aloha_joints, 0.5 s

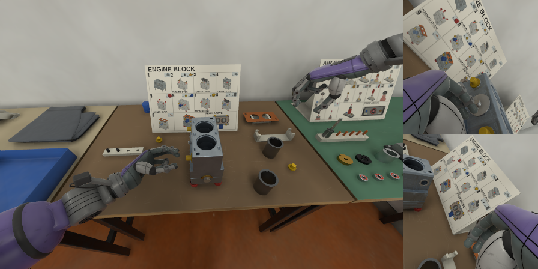R joints 130 72 -85 93 108 -70 -24, 531 -317 1043, 0 0 -100, 71 71 0, 38, tips 15 20 124, 24 73 125, 6 74 125, -10 40 66. L joints 25 64 -31 129 25 5 122, 407 81 940, 6 -100 5, -98 -5 18, 36, tips 15 -21 124, 24 -72 125, 6 -72 125, -10 -40 66. Torso joints 384. Base. Head 0 45. Camera 182 0 1265, 71 0 -71, 0 -100 0
[0.441, 1.116, -0.544, 2.251, 0.428, 0.079, 2.136, 0.37, 0.015, -0.021, 0.124, 0.024, -0.072, 0.125, 0.006, -0.072, 0.125, -0.010, -0.040, 0.066, 2.260, 1.252, -1.491, 1.630, 1.888, -1.213, -0.414, 0.40, 0.015, 0.020, 0.124, 0.024, 0.073, 0.125, 0.006, 0.074, 0.125, -0.010, 0.040, 0.066, 0.384, 0.000, 0.000, 0.000, 0.000, 0.785]

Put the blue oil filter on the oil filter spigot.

[0.448, 1.118, -0.551, 2.245, 0.429, 0.082, 2.139, 0.38, 0.015, -0.021, 0.124, 0.023, -0.073, 0.125, 0.006, -0.072, 0.125, -0.010, -0.040, 0.066, 2.260, 1.246, -1.493, 1.623, 1.887, -1.214, -0.412, 0.40, 0.015, 0.020, 0.124, 0.024, 0.072, 0.125, 0.006, 0.073, 0.125, -0.010, 0.040, 0.066, 0.384, 0.036, 0.022, 0.010, 0.000, 0.783]
